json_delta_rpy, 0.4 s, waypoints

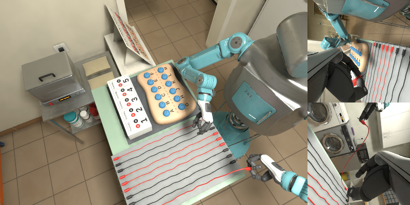R 460 -47 1061, 61 13 -78, 24 91 34, 17, tips 15 24 125, 16 69 125, 6 44 74. L 413 201 1100, 50 -27 -83, 45 89 -2, 1, tips 18 -34 106, 19 -56 108, 6 -45 64. Base. Camera 757 87 1896, -22 -39 -89, -83 56 -3

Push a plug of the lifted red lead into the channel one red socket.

{"right": {"position": {"x": -22.5, "y": 108.0, "z": -23.5}, "rotation": {"roll": -12.7, "pitch": 0.2, "yaw": 8.6}, "thumb": {"thumb_x": 0.1, "thumb_y": 0.1, "thumb_z": 0.3}, "index": {"index_x": 0.1, "index_y": -0.6, "index_z": 0.5}, "middle": {"middle_x": -0.1, "middle_y": 0.2, "middle_z": -0.8}}, "left": {"position": {"x": 32.7, "y": -3.6, "z": 164.2}, "rotation": {"roll": -9.0, "pitch": -19.3, "yaw": -1.5}, "grip": 0.00, "thumb": {"thumb_x": 0.4, "thumb_y": -9.0, "thumb_z": -4.3}, "index": {"index_x": 1.7, "index_y": 9.6, "index_z": -5.7}, "middle": {"middle_x": 0.0, "middle_y": 0.0, "middle_z": -0.1}}}
